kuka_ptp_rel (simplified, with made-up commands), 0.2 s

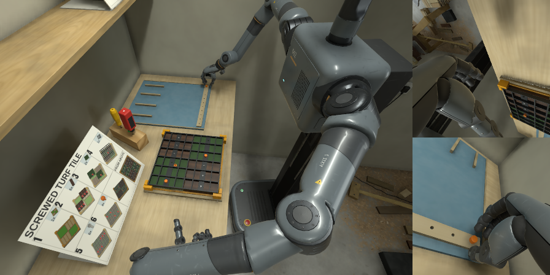R joints -10 99 -53 95 -38 -17 152, 382 -557 918, 6 -3 -100, 91 -42 6, 24, tips 17 26 124, 25 67 125, 6 67 125, -13 40 66. L joints 53 66 -70 55 136 -106 114, 486 366 1037, -3 -97 -24, 76 -18 63, 94, tips 17 8 123, 29 -101 125, 6 -103 125, -13 -40 67. Torso joints 826. Base. Camera 448 561 1726, -3 -63 -77, -100 5 0

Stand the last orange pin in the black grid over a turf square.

R: PTP_REL {A1 -0.13, A2 -0.62, A3 0.26, A4 -0.78, A5 -0.55, A6 0.36, A7 0.20}
R: GRIP(24.6)
L: PTP_REL {A1 0.01, A2 0.09, A3 -0.01, A4 0.21, A5 0.03, A6 0.09, A7 0.12}
L: GRIP(93.9)
